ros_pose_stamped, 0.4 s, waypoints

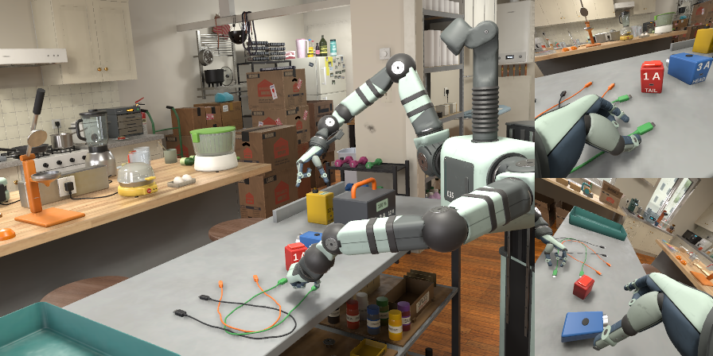R 455 -296 232, -4 36 -93, 100 8 -1, 59, tips 12 -10 103, 13 85 105, 5 37 62, -8 34 56. L 552 -1 28, -44 -47 -77, -73 68 -1, 15, tips 13 -20 104, 13 -59 105, 5 -37 62, -9 -34 56. Base. Camera 852 1224 573, -16 -97 -20, -98 18 -7
right_pose: {position: {x: 0.4552, y: -0.2958, z: 0.2321}, orientation: {x: -0.668, y: -0.721, z: -0.123, w: 0.138}}
right_gripper: {position: 0.0585}
right_thumb: {thumb_x: 0.0124, thumb_y: -0.0102, thumb_z: 0.1033}
right_index: {index_x: 0.0128, index_y: 0.0853, index_z: 0.1050}
right_middle: {middle_x: 0.0049, middle_y: 0.0365, middle_z: 0.0623}
right_ring: {ring_x: -0.0084, ring_y: 0.0337, ring_z: 0.0555}
left_pose: {position: {x: 0.5520, y: -0.0012, z: 0.0283}, orientation: {x: 0.373, y: -0.862, z: 0.139, w: 0.313}}
left_gripper: {position: 0.0150}
left_thumb: {thumb_x: 0.0128, thumb_y: -0.0203, thumb_z: 0.1042}
left_index: {index_x: 0.0132, index_y: -0.0589, index_z: 0.1051}
left_middle: {middle_x: 0.0051, middle_y: -0.0369, middle_z: 0.0620}
left_ring: {ring_x: -0.0086, ring_y: -0.0338, ring_z: 0.0558}
base: {forward: 0.0000, left: 0.0000, turn_left: 0.000}

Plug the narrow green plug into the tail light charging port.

right_pose: {position: {x: 0.4552, y: -0.2961, z: 0.2321}, orientation: {x: -0.668, y: -0.721, z: -0.123, w: 0.138}}
right_gripper: {position: 0.0587}
right_thumb: {thumb_x: 0.0125, thumb_y: -0.0103, thumb_z: 0.1034}
right_index: {index_x: 0.0129, index_y: 0.0883, index_z: 0.1043}
right_middle: {middle_x: 0.0049, middle_y: 0.0365, middle_z: 0.0622}
right_ring: {ring_x: -0.0084, ring_y: 0.0337, ring_z: 0.0554}
left_pose: {position: {x: 0.5409, y: -0.0165, z: 0.0093}, orientation: {x: 0.377, y: -0.861, z: 0.140, w: 0.312}}
left_gripper: {position: 0.0115}
left_thumb: {thumb_x: 0.0128, thumb_y: -0.0206, thumb_z: 0.1049}
left_index: {index_x: 0.0130, index_y: -0.0579, index_z: 0.1057}
left_middle: {middle_x: 0.0052, middle_y: -0.0368, middle_z: 0.0627}
left_ring: {ring_x: -0.0086, ring_y: -0.0338, ring_z: 0.0556}
